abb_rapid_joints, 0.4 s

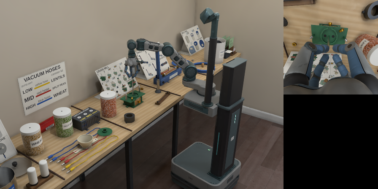R joints -9 -40 38 49 -1 93 -7, 534 385 266, 0 0 -100, 54 84 0, 21, tips 0 -19 158, 20 0 158, 0 21 158, -20 0 158. Torso joints 582. Base. Camera -1194 2016 1280, 63 -63 -45, -71 -70 -1
MoveAbsJ [-8.9,-40.3,38.1,49.1,-0.8,92.8,-7.3], vmax, fine, tool0;
g_MoveTo 21.0;
Set_thumb [0.0,-19.2,157.6];
Set_index [20.4,0.0,158.1];
Set_middle [0.0,20.8,157.6];
Set_ring [-20.3,0.0,157.9];
Set_torso [581.5];
Set_base [0.0,0.0,0.0];

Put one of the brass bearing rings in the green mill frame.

MoveAbsJ [-10.4,-45.8,39.7,59.6,-0.1,80.7,-29.5], vmax, fine, tool0;
g_MoveTo 38.5;
Set_thumb [0.0,-28.8,157.5];
Set_index [28.1,0.0,157.5];
Set_middle [0.0,28.8,157.0];
Set_ring [-28.5,0.0,157.0];
